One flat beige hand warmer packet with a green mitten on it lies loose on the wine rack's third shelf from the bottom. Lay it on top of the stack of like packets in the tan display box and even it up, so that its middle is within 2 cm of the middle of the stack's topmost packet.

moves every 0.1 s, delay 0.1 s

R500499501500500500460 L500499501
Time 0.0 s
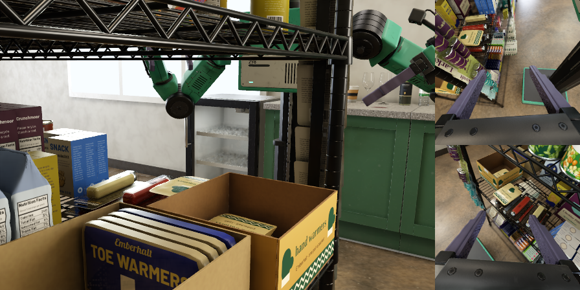C511 R472503496520561424403503477080e468529575 L574518453426562527537504593080e643513496

R501500497500500499460
R502500492501501497460e495494504
R504502482501502493482e490488508
R507505472502504489500e486487503
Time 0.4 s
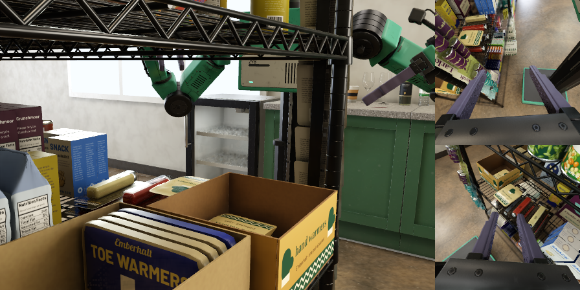C511 R473503493521561424403507478026e467528575 L574518453426562527537504593080e643513496

R512508463501505486500e487491494
R516512457500507484500e492498488
R520518456499508483500
R524522459497509483500
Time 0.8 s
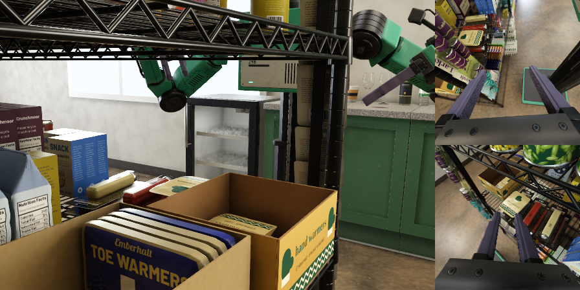C511 R478508476528558424405528487026e461524573 L574518453426562527537504593080e643513496

R526524464495510483500
R528526470494510484500
R529527476493511486500
R528527482492512486500
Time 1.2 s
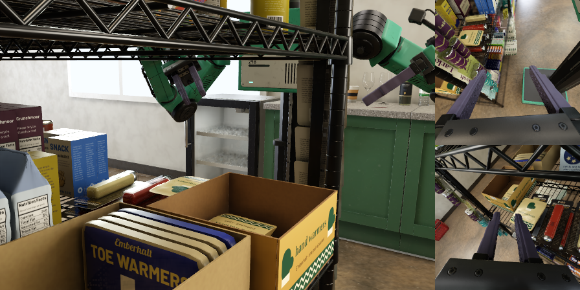C511 R490519461529547416413549497026e468531570 L574518453426562527537504593080e643513496

R526527487492512486500
R524527491492511486500
R520526494492510486500e551506520
R516525497492510485500e545501518
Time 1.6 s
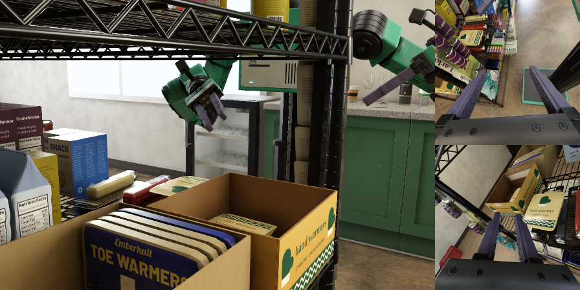C511 R501531455523531408426567504026e486538577 L574518453426562527537504593080e643513496

R511523498493509484500 L500500501
R506522499494507483500
R500520498496505482500
R496520498497504481500
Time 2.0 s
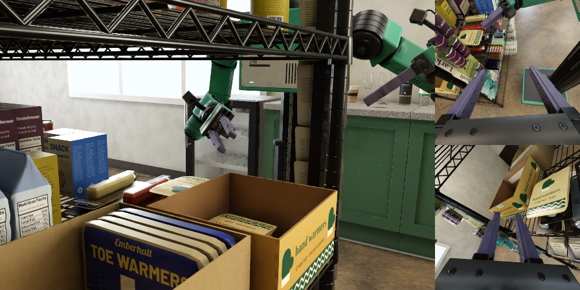C511 R505542454518518403445583505026e498538584 L574518453426562527537504593080e643513496

R493520497498503481500
R492520498498502481500
R493516498497500481500
R493516498497499481500
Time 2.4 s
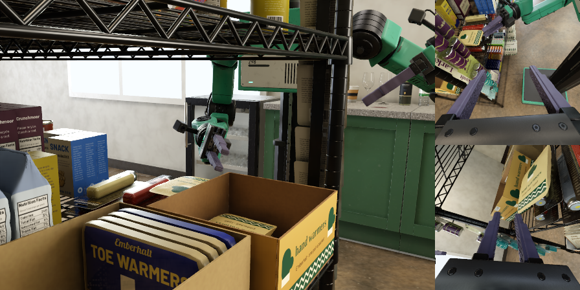C511 R502550453519510402471596504026e502538582 L574518453426562527537504593080e643514496

R492515499498499483500
R493513499498499485500
R495510500498499489500
R497506500499499493500
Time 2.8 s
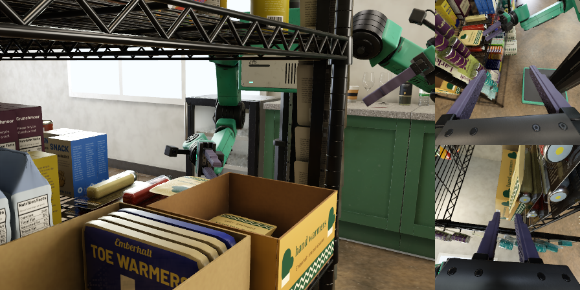C511 R500557452522502402495600501026e509541577 L574519453426562527537504593080e643514496

R499503501500499496500
R499501501
hold
hold
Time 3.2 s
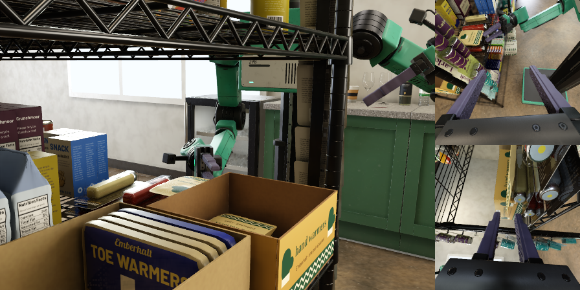C511 R499558452523500403500600500026e509541576 L574519453426562527537504593080e643514496

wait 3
R500499502
hold
hold
R500499500
